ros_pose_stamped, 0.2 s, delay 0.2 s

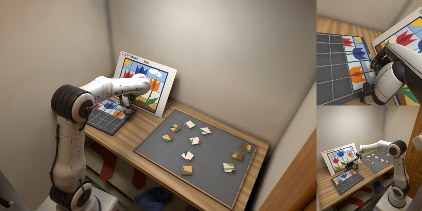R 604 99 51, -10 13 -99, 71 70 2, 30, tips 23 31 157, 23 102 158, 9 62 105, -14 57 94, -30 55 85. Base. Camera -213 -435 858, 73 28 -62, 39 -92 4
pose: {position: {x: 0.6044, y: 0.0993, z: 0.0510}, orientation: {x: -0.385, y: -0.919, z: -0.039, w: 0.073}}
gripper: {position: 0.0300}
thumb: {thumb_x: 0.0228, thumb_y: 0.0306, thumb_z: 0.1569}
index: {index_x: 0.0229, index_y: 0.1022, index_z: 0.1580}
middle: {middle_x: 0.0091, middle_y: 0.0615, middle_z: 0.1054}
ring: {ring_x: -0.0139, ring_y: 0.0570, ring_z: 0.0937}
little: {little_x: -0.0303, little_y: 0.0554, little_z: 0.0848}
base: {forward: 0.0000, left: 0.0000, turn_left: 0.000}

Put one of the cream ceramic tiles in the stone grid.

pose: {position: {x: 0.6102, y: -0.0036, z: 0.0509}, orientation: {x: -0.542, y: -0.837, z: -0.041, w: 0.061}}
gripper: {position: 0.0302}
thumb: {thumb_x: 0.0224, thumb_y: 0.0303, thumb_z: 0.1565}
index: {index_x: 0.0225, index_y: 0.1021, index_z: 0.1580}
middle: {middle_x: 0.0091, middle_y: 0.0615, middle_z: 0.1055}
little: {little_x: -0.0303, little_y: 0.0555, little_z: 0.0842}
